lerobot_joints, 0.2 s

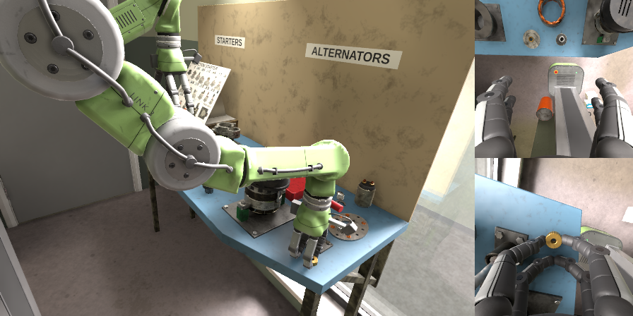R joints 7 6 21 55 150 98 -56, 499 -252 16, -1 0 -100, -95 -32 1, 20, tips 18 -17 147, 18 18 146, -18 7 143, -18 -6 143. L joints -8 -56 92 82 106 163 -155, 355 158 299, 0 0 -100, 0 -100 0, 126, tips 18 74 147, 18 -74 147, -18 -74 147, -18 74 147. Torso joints 843. Base. Camera 68 -541 500, 54 72 -43, 81 -58 4
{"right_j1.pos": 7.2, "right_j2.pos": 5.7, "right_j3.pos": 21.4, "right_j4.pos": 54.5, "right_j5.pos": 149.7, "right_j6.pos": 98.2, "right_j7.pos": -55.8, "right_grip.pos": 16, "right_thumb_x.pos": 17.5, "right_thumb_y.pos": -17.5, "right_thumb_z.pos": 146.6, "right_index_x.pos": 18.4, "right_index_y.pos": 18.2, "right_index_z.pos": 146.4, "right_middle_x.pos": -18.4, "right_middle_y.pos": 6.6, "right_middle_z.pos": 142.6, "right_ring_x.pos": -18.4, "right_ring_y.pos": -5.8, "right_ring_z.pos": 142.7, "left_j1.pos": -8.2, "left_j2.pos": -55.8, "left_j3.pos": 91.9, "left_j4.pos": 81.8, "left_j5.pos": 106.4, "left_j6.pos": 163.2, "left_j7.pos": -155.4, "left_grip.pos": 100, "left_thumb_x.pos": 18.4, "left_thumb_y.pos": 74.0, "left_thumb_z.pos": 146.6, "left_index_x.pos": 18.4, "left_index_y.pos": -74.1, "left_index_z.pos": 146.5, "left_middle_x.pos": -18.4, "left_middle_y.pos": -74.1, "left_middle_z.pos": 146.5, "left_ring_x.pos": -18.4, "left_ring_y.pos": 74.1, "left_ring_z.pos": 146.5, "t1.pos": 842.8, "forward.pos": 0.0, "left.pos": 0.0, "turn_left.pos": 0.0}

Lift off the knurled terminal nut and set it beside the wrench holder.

{"right_j1.pos": 7.2, "right_j2.pos": 6.1, "right_j3.pos": 20.7, "right_j4.pos": 54.0, "right_j5.pos": 150.2, "right_j6.pos": 97.0, "right_j7.pos": -55.4, "right_grip.pos": 4, "right_thumb_x.pos": 17.8, "right_thumb_y.pos": -4.5, "right_thumb_z.pos": 141.7, "right_index_x.pos": 20.4, "right_index_y.pos": -0.8, "right_index_z.pos": 138.4, "right_middle_x.pos": -18.4, "right_middle_y.pos": 0.6, "right_middle_z.pos": 139.6, "right_ring_x.pos": -18.4, "right_ring_y.pos": -0.7, "right_ring_z.pos": 140.5, "left_j1.pos": -8.2, "left_j2.pos": -55.6, "left_j3.pos": 92.0, "left_j4.pos": 81.5, "left_j5.pos": 106.4, "left_j6.pos": 163.2, "left_j7.pos": -155.4, "left_grip.pos": 100, "left_thumb_x.pos": 18.4, "left_thumb_y.pos": 74.0, "left_thumb_z.pos": 146.6, "left_index_x.pos": 18.4, "left_index_y.pos": -74.1, "left_index_z.pos": 146.5, "left_middle_x.pos": -18.4, "left_middle_y.pos": -74.1, "left_middle_z.pos": 146.5, "left_ring_x.pos": -18.4, "left_ring_y.pos": 74.1, "left_ring_z.pos": 146.5, "t1.pos": 842.8, "forward.pos": 0.0, "left.pos": 0.0, "turn_left.pos": 0.0}
